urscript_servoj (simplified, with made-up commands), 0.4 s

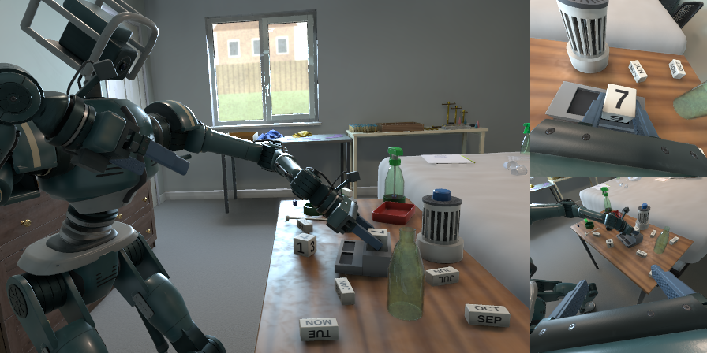R joints 42 48 -2 124 -74 90 -21, 383 -172 309, 23 81 -55, 97 -21 9, 110. L joints 64 45 -78 97 22 -66 -105, 626 252 69, 77 16 -62, 20 -98 0, 44. Torso joints 308. Base. Camera 802 -580 401, -48 85 -20, 88 48 -5
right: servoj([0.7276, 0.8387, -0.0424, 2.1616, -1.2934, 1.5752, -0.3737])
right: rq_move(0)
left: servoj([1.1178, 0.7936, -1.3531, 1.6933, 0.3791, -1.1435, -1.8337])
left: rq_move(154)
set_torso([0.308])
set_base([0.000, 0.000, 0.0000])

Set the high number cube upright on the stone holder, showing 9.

left: rq_move(105)
